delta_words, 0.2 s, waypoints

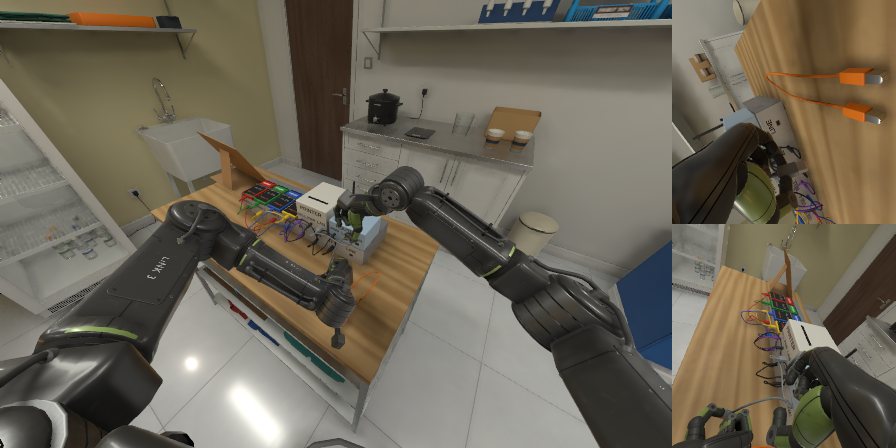R 19 389 441, -20 98 -2, -44 -7 89, 18, tips 17 24 107, 17 70 107, 6 43 74, -10 40 66, -21 39 59. L -33 529 418, -60 45 67, -80 -27 -54, 3, tips 18 -33 107, 19 -58 109, 6 -45 63, -10 -43 56, -22 -42 51. Base. Head 16 39. Camera 628, 0 63 77, 100 0 0

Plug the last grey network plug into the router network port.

R right 7 near 2 tipaway 1 ccw 1 tipleft 1 open 1t500500500i500501500m500500499r500501500l501500500 L right 0 close 3t502479487i504522484m500500500r500501501l500500500 B500500500
